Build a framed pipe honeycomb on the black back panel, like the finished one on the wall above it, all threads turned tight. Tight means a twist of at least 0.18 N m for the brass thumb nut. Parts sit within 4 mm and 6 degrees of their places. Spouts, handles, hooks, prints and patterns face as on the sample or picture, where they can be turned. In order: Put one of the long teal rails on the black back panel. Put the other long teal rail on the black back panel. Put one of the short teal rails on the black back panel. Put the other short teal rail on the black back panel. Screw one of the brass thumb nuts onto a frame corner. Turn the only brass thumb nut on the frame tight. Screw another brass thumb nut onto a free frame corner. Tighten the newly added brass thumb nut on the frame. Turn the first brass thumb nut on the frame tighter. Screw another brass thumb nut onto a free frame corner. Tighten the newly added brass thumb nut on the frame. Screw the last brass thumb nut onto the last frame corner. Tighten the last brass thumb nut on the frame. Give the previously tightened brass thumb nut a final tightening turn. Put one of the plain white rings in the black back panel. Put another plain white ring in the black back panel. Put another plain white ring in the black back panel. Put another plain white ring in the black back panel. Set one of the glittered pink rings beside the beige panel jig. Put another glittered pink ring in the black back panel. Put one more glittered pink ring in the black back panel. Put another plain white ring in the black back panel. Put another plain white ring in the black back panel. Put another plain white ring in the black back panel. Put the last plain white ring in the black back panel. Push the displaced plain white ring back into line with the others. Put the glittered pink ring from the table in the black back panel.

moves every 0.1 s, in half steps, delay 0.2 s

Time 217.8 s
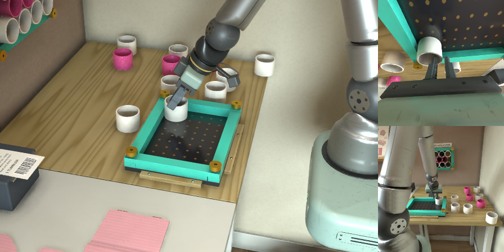C534 R496670537452587510477498403016e576546514

R460498592500502497500
R460502600500504497500
R459502599501504499500e453530532
R457500597501504499500
R457500597
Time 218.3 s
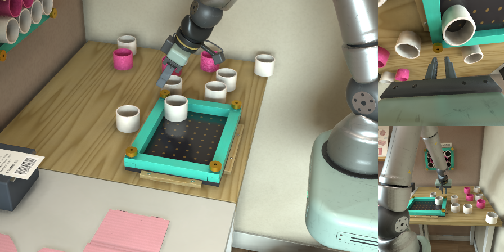C534 R487667559454588511474498403016e565552519

R459500599501504499500
R459500602
R457500597499502499500
R459502599500504497500
R459500599501504499500
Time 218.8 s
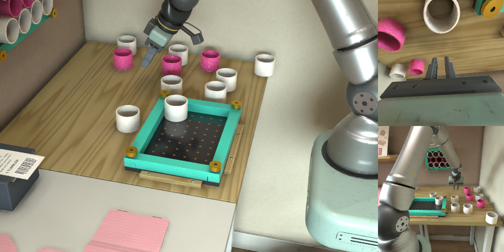C534 R474667589456589512472499404016e553564531

R457500597
R460500600500504500500
R459500596501504499500
R459500593501504499500
R464502584
